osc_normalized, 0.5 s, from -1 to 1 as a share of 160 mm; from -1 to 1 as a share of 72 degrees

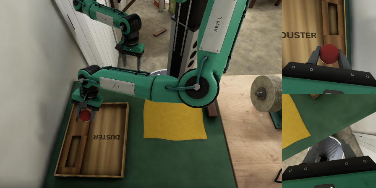R 347 36 106, 21 12 -97, 50 -87 0, 65. L 672 117 100, 52 7 -85, 56 -78 28, 47. Base. Camera 629 514 732, -28 -43 -86, -76 64 -7

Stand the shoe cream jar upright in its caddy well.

[0.000, -0.005, 0.000, 0.000, 0.000, 0.000, -0.18, 0.164, -0.310, -0.094, 0.257, -0.065, -0.238, 0.32, 0.000, 0.000, 0.000]
